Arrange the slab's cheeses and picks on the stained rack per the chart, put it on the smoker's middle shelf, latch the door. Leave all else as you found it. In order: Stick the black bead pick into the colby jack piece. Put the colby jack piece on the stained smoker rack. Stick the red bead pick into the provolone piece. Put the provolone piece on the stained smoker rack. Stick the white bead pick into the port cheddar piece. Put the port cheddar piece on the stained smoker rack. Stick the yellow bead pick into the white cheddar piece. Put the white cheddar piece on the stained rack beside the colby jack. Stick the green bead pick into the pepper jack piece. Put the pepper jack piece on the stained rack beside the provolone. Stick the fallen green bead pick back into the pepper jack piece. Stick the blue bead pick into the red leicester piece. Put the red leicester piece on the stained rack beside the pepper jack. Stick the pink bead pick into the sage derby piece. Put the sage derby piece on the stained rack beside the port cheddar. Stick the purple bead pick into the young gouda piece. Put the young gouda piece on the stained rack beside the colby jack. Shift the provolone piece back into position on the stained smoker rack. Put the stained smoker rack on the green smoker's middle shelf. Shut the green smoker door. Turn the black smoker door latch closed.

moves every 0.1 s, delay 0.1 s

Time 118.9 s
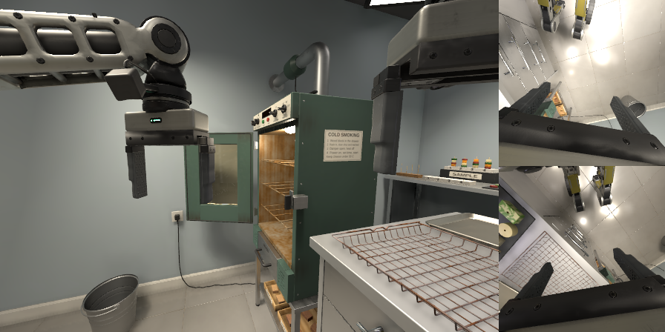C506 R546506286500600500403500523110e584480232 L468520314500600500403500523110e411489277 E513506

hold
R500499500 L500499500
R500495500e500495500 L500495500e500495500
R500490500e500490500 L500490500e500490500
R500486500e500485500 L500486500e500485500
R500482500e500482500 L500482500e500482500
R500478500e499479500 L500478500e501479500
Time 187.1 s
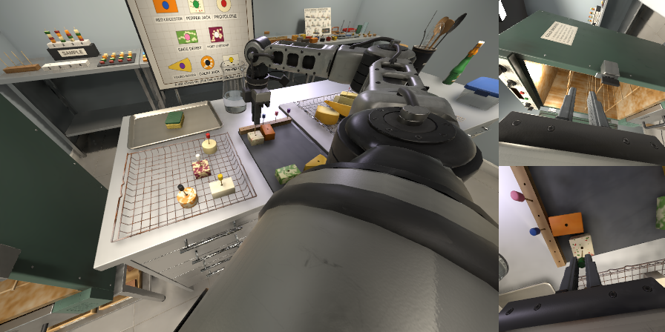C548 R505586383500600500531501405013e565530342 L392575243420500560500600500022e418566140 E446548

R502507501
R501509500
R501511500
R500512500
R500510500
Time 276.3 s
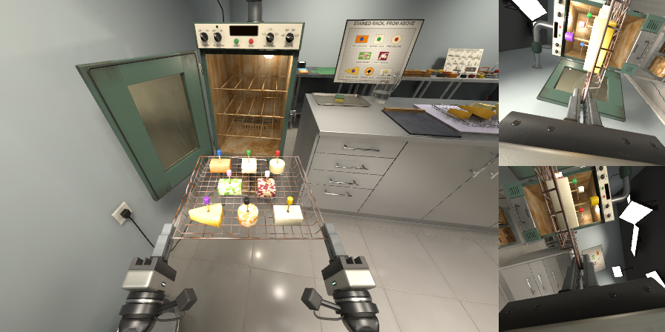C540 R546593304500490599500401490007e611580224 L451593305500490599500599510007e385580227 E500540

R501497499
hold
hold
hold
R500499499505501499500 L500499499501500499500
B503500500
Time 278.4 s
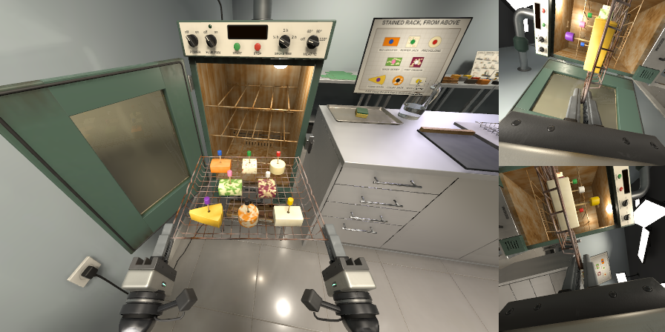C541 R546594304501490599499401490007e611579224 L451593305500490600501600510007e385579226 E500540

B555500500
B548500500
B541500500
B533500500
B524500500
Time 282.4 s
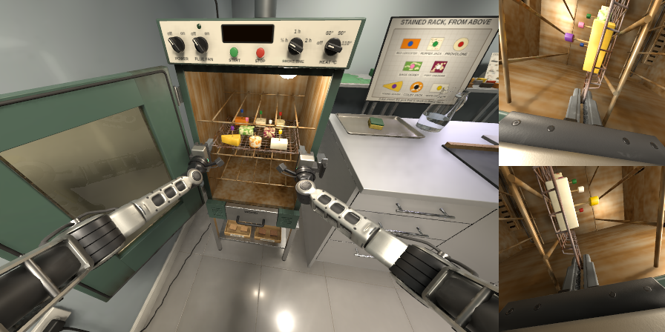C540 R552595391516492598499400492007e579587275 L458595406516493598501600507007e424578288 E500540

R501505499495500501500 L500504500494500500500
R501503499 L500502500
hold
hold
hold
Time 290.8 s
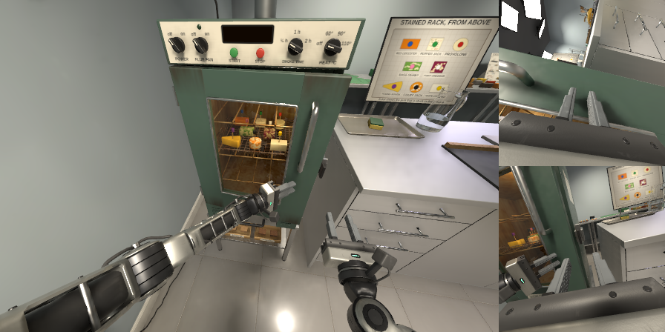C540 R560601316515500599599500485040e601586211 L541613358588496547503600502022e448589280 E500540

R500500501 L505499525499493503500
R500500505 L503500520499495502500
R501500511 L502500514499496501538
R502500521 L496500503
R502500529 L490500491
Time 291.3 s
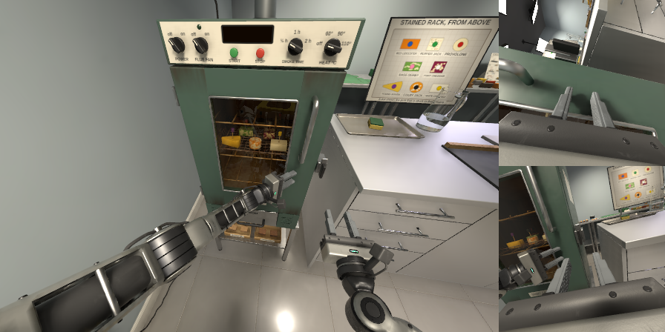C540 R561601320515500599599500485040e600587212 L543613369583500556500600500048e460582284 E500540

R502499534 L481501478
R503500535 L475500469
R504500537500501500500 L469500462
R503500540 L465499456
R503500540e493506532 L463499454
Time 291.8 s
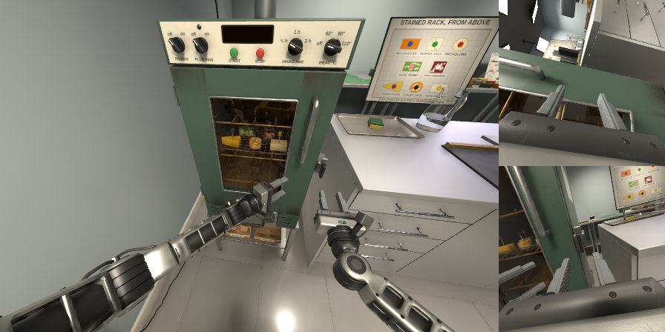C540 R562600339516500599599500484040e596593224 L530613354583501556499600499060e439593275 E500540

R503500536 L465499456
R502500528 L473499466
R501501518 L482498477
R501501510 L490498488
hold
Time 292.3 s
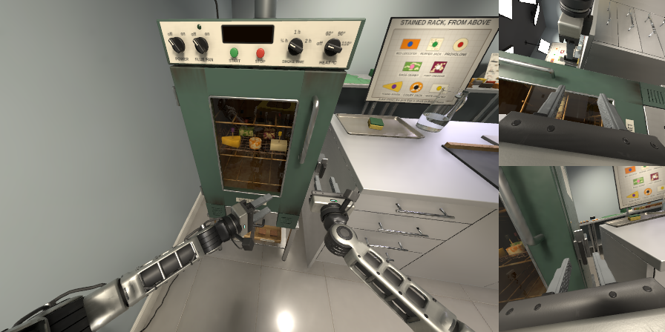C540 R564601354516500599599500484040e592596238 L516613336583501556499600500060e418598258 E500540

hold
hold
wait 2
R500500499
L501500501
hold
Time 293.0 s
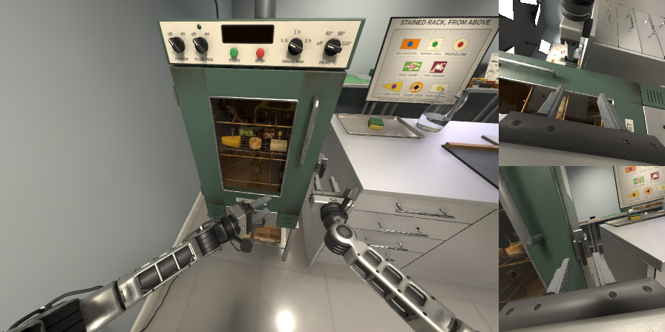C540 R564601354516500599599500484040e592596238 L515613336583500556500600500060e417598257 E500540

L500500500
hold
R500500501
R501500505
R501500510
R502499516500499501500
R503500519
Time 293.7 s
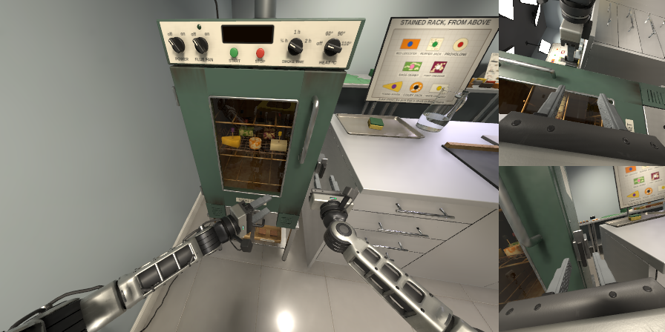C540 R564601356516500599599500484040e591596240 L515613336583500556500600500060e418598258 E500540

R503499517
R502500512
R501500506
hold
hold
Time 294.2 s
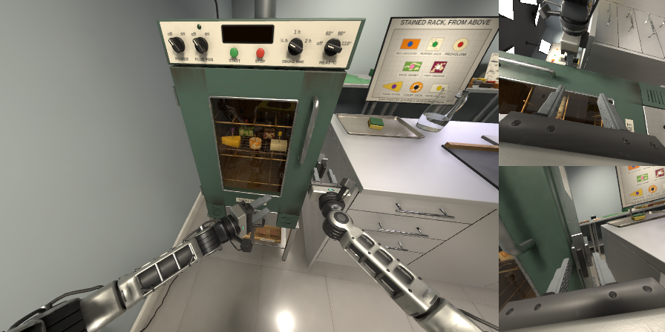C540 R565600364516500599599501484040e590596245 L515613336583500556500600500060e418598257 E500540

R500500500500500500460
hold
hold
hold
R499500500500500498500
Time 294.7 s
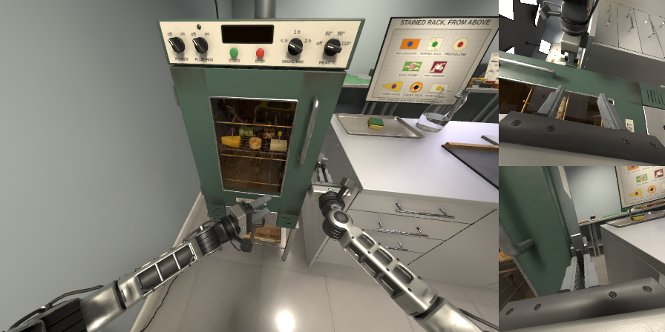C540 R566600364516500599599500484010e590596245 L515613336583500556500600500060e418598258 E500540

R499500500499500489500
R499500500497499477500e510492506
R499500500495499463500
R499500500493499453500
R499500500492499449500
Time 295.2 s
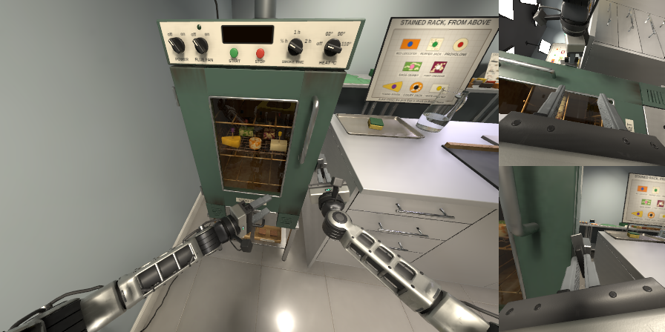C540 R565601364516500599591460485010e593593247 L515613336583500556500600500060e418598257 E500540

R499499500492499447500e516485512
R500499500492499447500
R500499500492499450500
R500499500494499458500
R500498500495499467500
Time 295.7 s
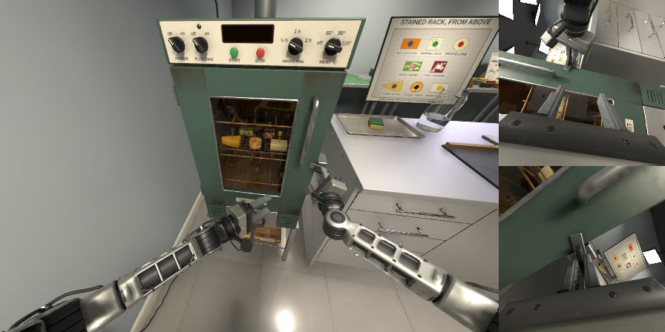C540 R565601364516500599522402497010e599587253 L515613336583500556500600500060e418598257 E500540

R501498500497499481500
hold
hold
R501498500500499499524
hold
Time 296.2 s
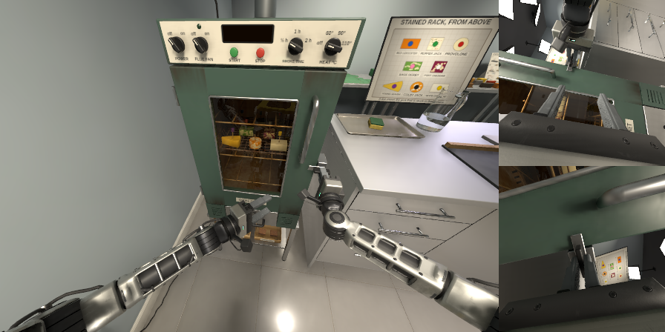C540 R565601364516500599500400500011e600585254 L515613336583500556500600500060e418598257 E500540

R500500499
hold
hold
R499500496
R498500490
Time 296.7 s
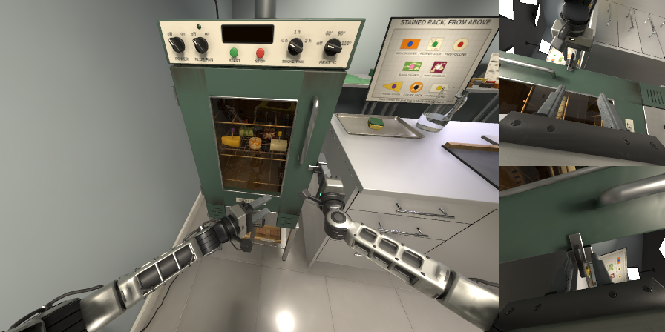C540 R565600363516500599499400500034e601585254 L515613336583500556500600500060e418598258 E500540

R497500479e508497490
R495500466500500500526e511496483
R493500455e513496477
R492501448e512496473
R492500448e511495474
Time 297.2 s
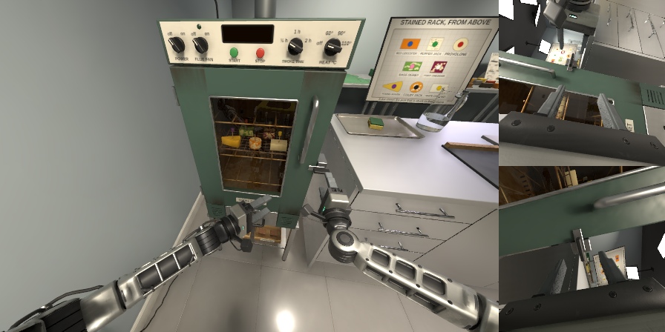C540 R563600347515500599499400501060e606583247 L515613336583500556500600500060e418598258 E500540

R493500453
R495500464
R497500476
R498500487
hold
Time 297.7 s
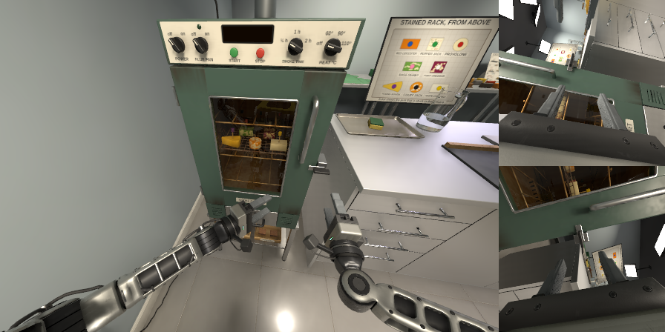C540 R560600327515500599499400500060e610581236 L515613336583500556500600500060e418598258 E500540

hold
hold
hold
hold
hold
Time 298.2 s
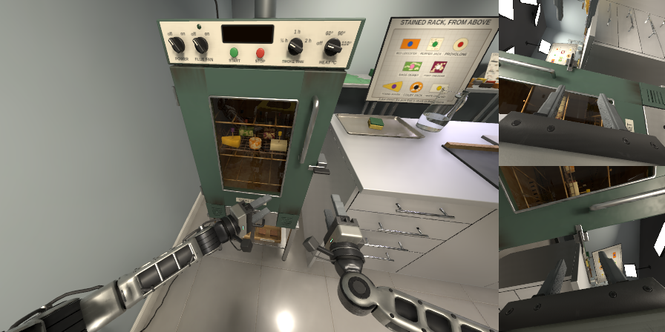C540 R559600327515500599499400500060e610581235 L515613336583500556500600500060e418598258 E500540

hold
hold
hold
hold
hold
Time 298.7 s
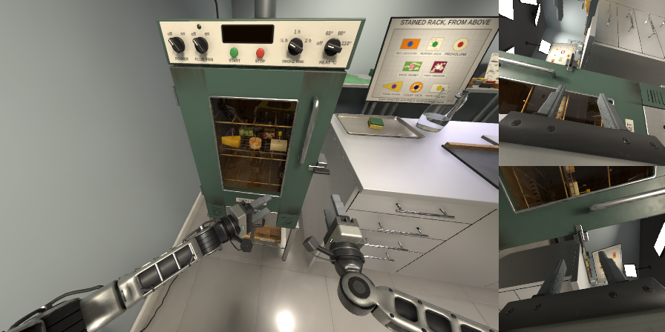C540 R559600327515500599499400500060e610581235 L515613336583500556500600500060e418598258 E500540

done
